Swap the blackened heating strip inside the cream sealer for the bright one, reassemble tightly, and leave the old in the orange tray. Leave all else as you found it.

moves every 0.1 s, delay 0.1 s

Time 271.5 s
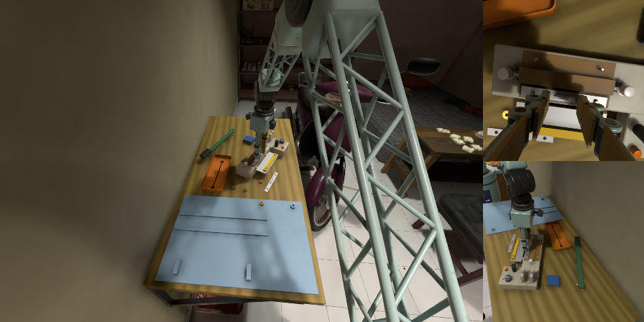C542 R526663448500600500549500587046e537497364

R513487468
R517494458
R520503454
R520510455
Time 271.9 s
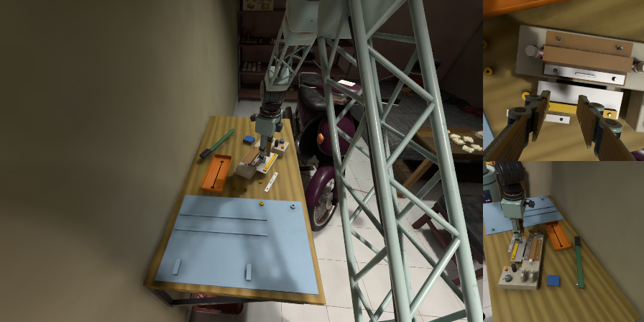C542 R532658434500600501549499587046e541487355

R517520461
R513525469
R508524481
R504517492
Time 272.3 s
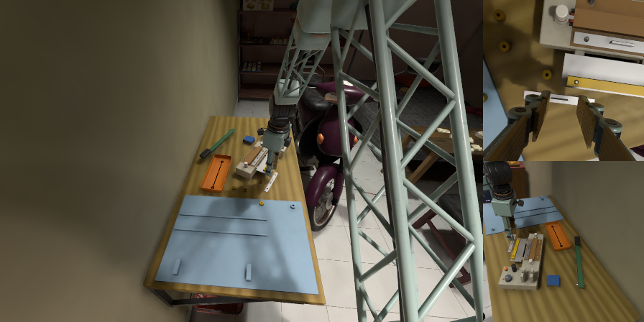C542 R538667418500600501549499587046e544483352

R501508499
hold
hold
R499507500
